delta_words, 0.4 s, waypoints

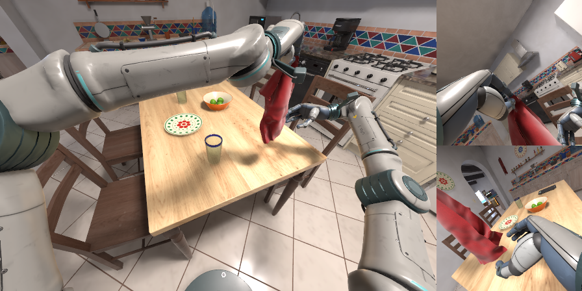R 295 327 490, -82 37 -43, -47 -2 88, 58, tips 15 10 122, 21 83 123, 4 83 123, -13 84 120, -28 84 106. L 193 96 436, 51 61 60, -39 79 -47, 0, tips 17 -46 118, 22 -59 122, 4 -55 122, -12 -53 120, -28 -55 107. Camera 544, 0 69 73, 100 0 0

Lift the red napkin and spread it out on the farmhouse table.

R left 17 down 9 near 3 ccw 1 close 19t500509500i500490500m500490500r500490500l500491501 L right 0t501489495i499513496m501503498r500500500l500500500
